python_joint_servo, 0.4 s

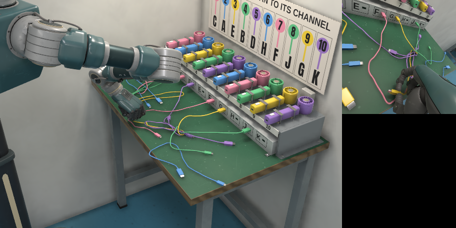R joints 69 30 -112 113 -137 99 -15, 411 -100 16, 7 10 -99, 37 -93 -7, 0, tips 16 37 106, 23 54 108, 6 45 62, -10 42 56, -22 42 51. Torso joints 758. Base. Camera -484 -1045 892, 64 54 -55, 65 -76 0
arm.servo_j([1.196, 0.532, -1.960, 1.975, -2.396, 1.731, -0.264])
arm.gripper.move(0.000)
arm.move_thumb(0.016, 0.037, 0.106)
arm.move_index(0.023, 0.054, 0.108)
arm.move_middle(0.006, 0.045, 0.062)
arm.move_ring(-0.010, 0.042, 0.056)
arm.move_little(-0.022, 0.042, 0.051)
torso.move(0.758)
base.move(0.000, 0.000, 0.000)

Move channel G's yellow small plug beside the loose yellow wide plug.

arm.servo_j([1.196, 0.527, -1.964, 1.933, -2.424, 1.699, -0.274])
arm.move_thumb(0.018, 0.047, 0.100)
arm.move_index(0.021, 0.044, 0.101)
arm.move_ring(-0.010, 0.042, 0.057)
